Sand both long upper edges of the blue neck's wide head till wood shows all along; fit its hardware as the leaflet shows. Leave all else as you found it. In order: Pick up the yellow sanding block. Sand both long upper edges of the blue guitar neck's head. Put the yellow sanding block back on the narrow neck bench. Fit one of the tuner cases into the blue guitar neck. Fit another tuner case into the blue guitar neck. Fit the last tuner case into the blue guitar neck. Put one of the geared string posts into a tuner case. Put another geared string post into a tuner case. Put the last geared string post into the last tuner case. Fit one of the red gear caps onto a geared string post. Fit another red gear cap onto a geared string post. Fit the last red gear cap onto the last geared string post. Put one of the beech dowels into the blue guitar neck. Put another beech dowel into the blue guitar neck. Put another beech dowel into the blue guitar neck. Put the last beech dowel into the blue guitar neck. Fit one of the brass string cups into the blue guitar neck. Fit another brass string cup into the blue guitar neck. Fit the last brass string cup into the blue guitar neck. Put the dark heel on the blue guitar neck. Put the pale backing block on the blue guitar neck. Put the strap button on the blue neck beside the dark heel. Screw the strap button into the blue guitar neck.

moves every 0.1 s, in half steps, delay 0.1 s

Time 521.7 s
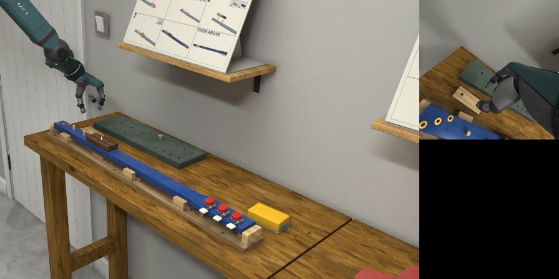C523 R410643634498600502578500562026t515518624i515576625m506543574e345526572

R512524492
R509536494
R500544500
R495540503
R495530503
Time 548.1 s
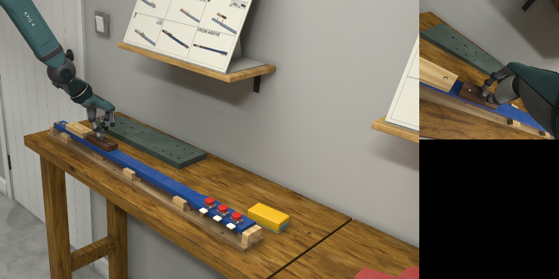C523 R426646592498600502585501553000t506537625i525556625m507545569e363521544

Rt510508498
Rt510509497i495493497
Rt510510496i495492496
Rt511510496
Ri497490496
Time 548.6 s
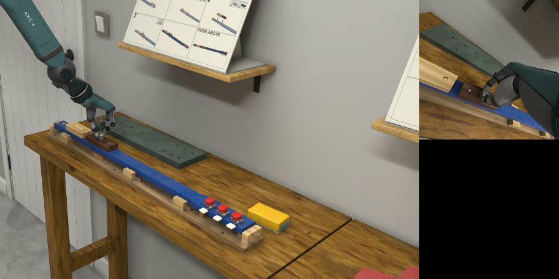C523 R426647592498600502585501553004t511534624i518560625m507545569e363522544

Rt508512496i499489497
Rt503499500i498501500
Rt502496500i499504500
Rt501495500i499505500
Rt497497500i502503500
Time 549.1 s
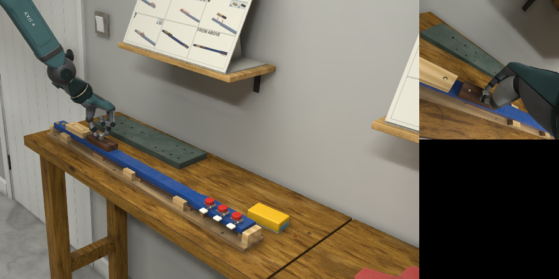C523 R426647592498600502585501553009t516530624i515564625m507545569e363521544

Rt492500500i508500500
Rt487504500i512496500
Rt488506500i512494500
Rt494508499i506493499
Rt503510499i499491498
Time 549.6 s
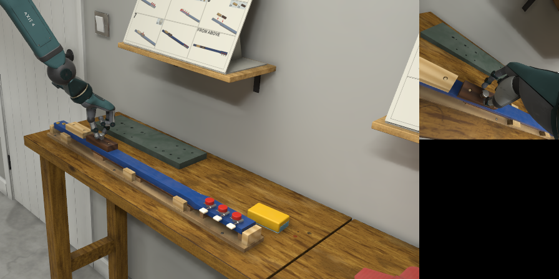C523 R426647592498600502585501553003t502534624i529560625m507545569e363521544

Rt508512498i494489497
Rt510508500
R500500500t510507499
Ri496494498
Rt510508497i496494497
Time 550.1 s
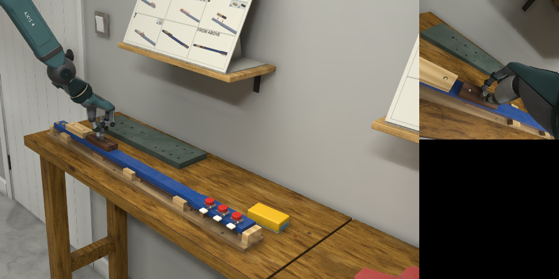C523 R426646592498600502585501553000t506537625i525556625m507545569e363521544

Rt510508497i495493497
Rt510509496i495492496
Rt510510496
Rt510511496i497490496
hold
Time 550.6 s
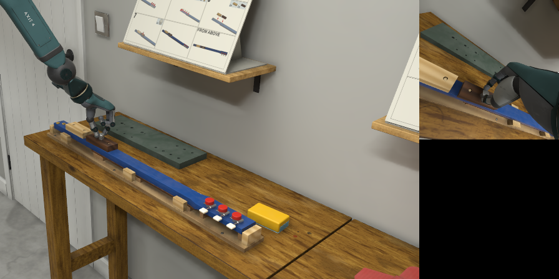C523 R426647592498600502585501553004t513533624i518560625m507545569e363522544

Rt504500500i498501500
Rt502497500i498503500
Rt502495500i499505500
Rt499496500
Rt493498500i505502500
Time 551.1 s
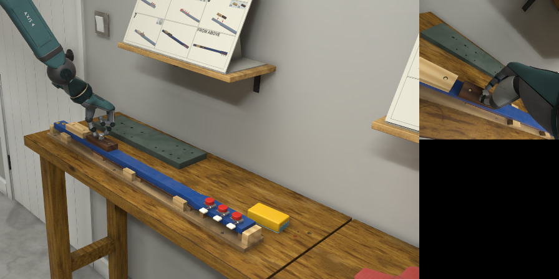C523 R426647592498600502585501553010t517529624i515565625m507545569e363522544

Rt488502500i511498500
Rt487506500i513494500
Rt491507500i508493500
Rt499509499i501492499
Rt506511499i495489498
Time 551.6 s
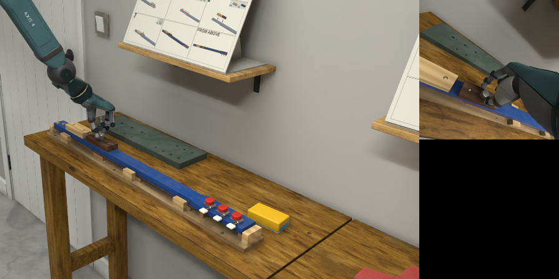C523 R426647592498600502585501553001t502535624i528558625m507545569e363522544

Rt509512498i494488497
Rt510507499i496493498
hold
Rt510507498i496494497
Rt510508497
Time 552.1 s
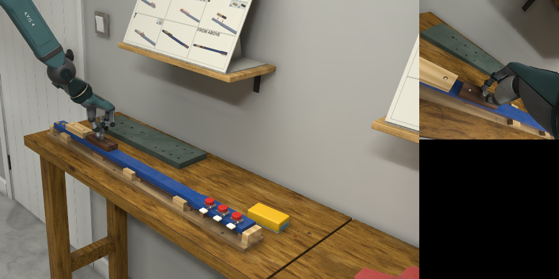C523 R426647592498600502585501553000t507536624i524557626m507545569e363521544

Rt510508497i495492496
Rt510509497i495492496
Rt510510496
Rt509512496i497490496
Rt508512496
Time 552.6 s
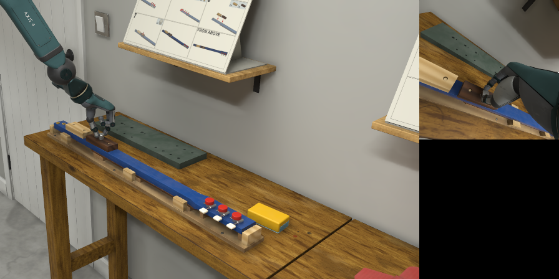C523 R426647592498600502585501553004t513534624i517561625m507545569e363522544

Rt503498500i498501500
Rt502495500i499504500
Ri500505500
Rt496497500i503503500
Rt490501500i509500500
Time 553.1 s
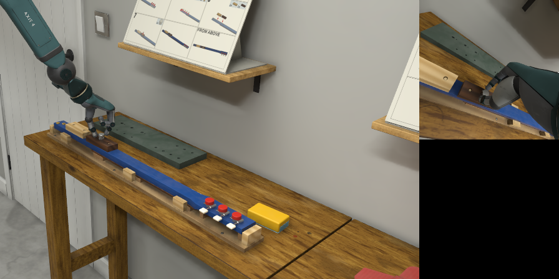C523 R426647592498600502585501553011t516529624i516565625m507545569e363522544

Rt486504500i512495500
Rt488506500i511494500
Rt496508499i504492499
Rt504510499i497490498
Rt509512498i494488497
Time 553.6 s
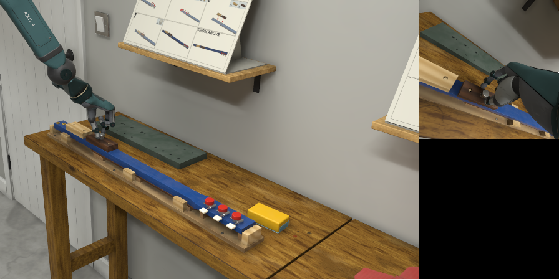C523 R426647592498600502585501553000t503537624i527557625m507545569e363522544

Rt510508499i495492498
hold
Rt510507498
Rt510508498i496493497
Rt510508497i495493496
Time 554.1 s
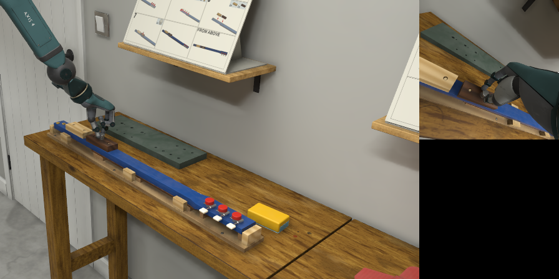C523 R426646592498600502585501553000t507536624i524557626m507545569e363521544

Rt511509497i495492496
Rt510510496i495491496
Rt509511496
Rt508512496
Rt503500500i499501500
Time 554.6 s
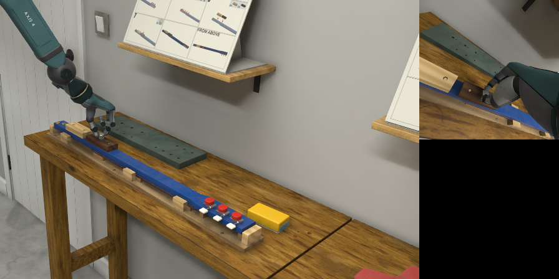C523 R426647592498600502585501553004t515533624i516561625m507545569e363522544

Rt502497500i499504500
Rt501495500i499505500
Rt498496500i501503500
Rt493499500i507501500
Rt488503500i512497500
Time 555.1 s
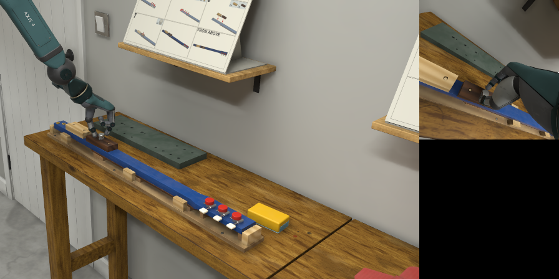C523 R426647592498600502585501553011t514529624i517565625m507545569e363522544

R500500500t487506500i512494500
Rt493507500i507493500
Rt501509499i500491499
Rt507512498i495489497
Rt509511498i494488496
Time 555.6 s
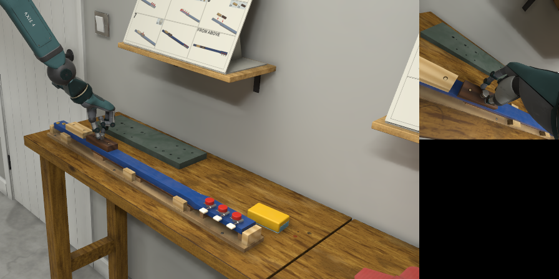C523 R426647592498600502585501553000t505538624i526555625m507545569e363522544

Rt510507499i496493498
Ri496494498
Rt510507498i496494497
Rt510508497i495493496
Rt510509496i495492496
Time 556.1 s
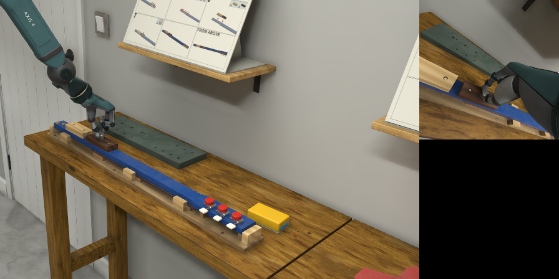C523 R426647592498600502585501553001t508535624i523558625m507545569e363522544

Rt510510496i495492496
Rt510511496
hold
Rt506512496i500489497
Rt502498500i498502500
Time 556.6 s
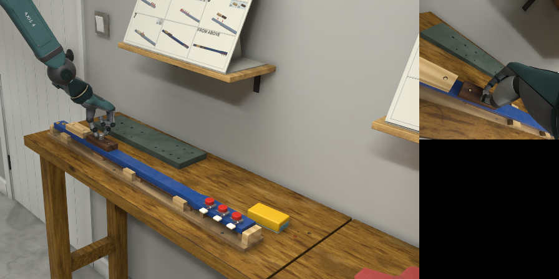C523 R426647592498600502585501553004t516534624i516561625m507545569e363522544

Rt501495500i498505500
hold
Rt495497500i505503500
Rt489501500i510499500
Rt486505500i513495500
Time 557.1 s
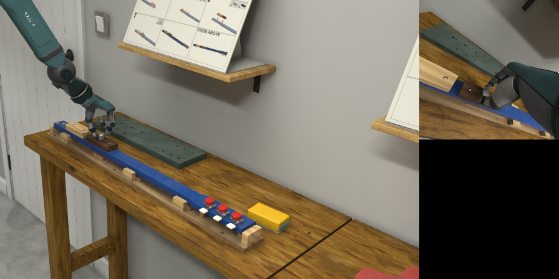C523 R426647592498600502585501553011t512529624i520565625m507545569e363522544

Rt490507500i509493500
Rt497508499i502492499
Rt505511499i496490498
Rt509512498i494488497
Rt510507499i496493498
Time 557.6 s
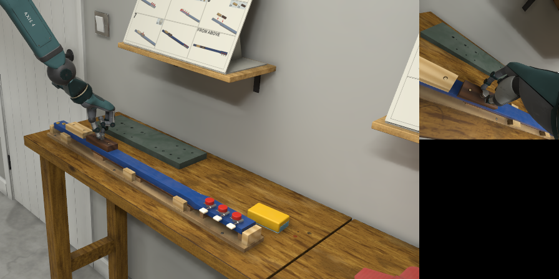C523 R426647592498600502585501553000t504538624i526556625m507545569e363522544

hold
Rt510507498i496494497
Rt510508498i496493497
Rt510508497i495493496
Rt511509497
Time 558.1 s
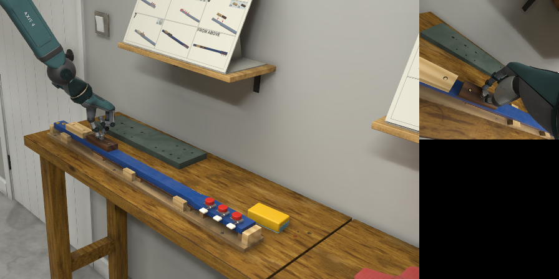C523 R426647592498600502585501553001t508535624i522558625m507545569e363522544

Rt510510496i496491496
Rt509511496i497490497
Rt508512496
Rt504499500i498501500
Rt502496500i499504500
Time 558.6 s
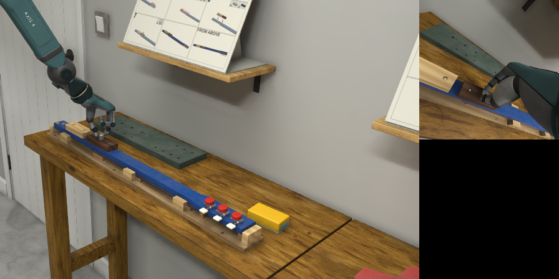C523 R426647592498600502585501553006t516533624i515562626m507545569e363522544

Rt501495500i499505500
Rt497496500i502503500
Rt491499500i508500500
Rt487504500i512496500
Rt488507500i512494500
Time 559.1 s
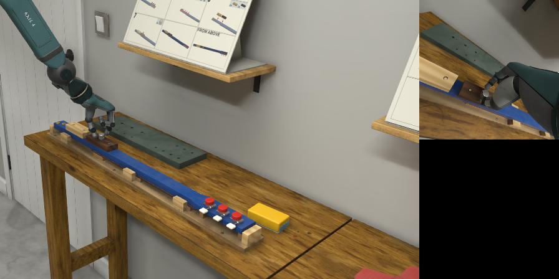C523 R426647592498600502585501553010t508529624i523564626m507545569e363522544

Rt494508499i505493499
Rt502510499i498491498
Rt508512499i494488497
Rt510508500i495491498
Rt510507499i497493498
